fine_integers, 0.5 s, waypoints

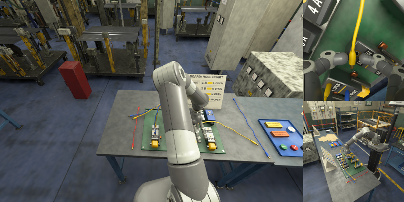R 498 -261 66, -5 4 -100, -96 -29 4, 21, tips 0 -23 158, 30 124 157, 0 21 160, -30 124 157. Base. Head -13 45. Camera 19 138 905, 69 -16 -71, -22 -97 0
49807,-26133,6646,-25184,18726,978,2085,0,-2305,15807,3034,12439,15693,0,2110,16030,-3034,12421,15685,0,0,0,-2253,7887

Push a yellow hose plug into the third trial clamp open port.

49803,-26136,6653,-25187,18727,974,0,0,-1609,15833,3034,12446,15686,0,1180,16031,-3034,12427,15678,5,-1,8,-2253,7887
